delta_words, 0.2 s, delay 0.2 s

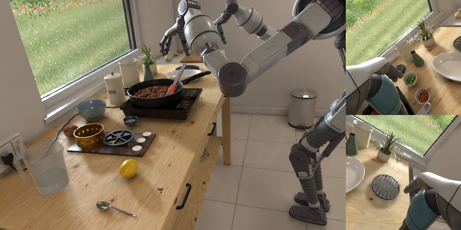R 257 377 1924, 0 100 0, -83 0 56, 119, tips 21 -14 152, 30 130 154, 6 130 155. L -15 328 1479, 0 100 0, 83 0 -56, 119, tips 22 14 152, 30 -130 154, 6 -130 154. Base. Camera 1461, -4 43 90, 100 10 0

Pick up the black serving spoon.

R away 1 tipaway 0 L up 1 away 1 tipaway 0 B506437543
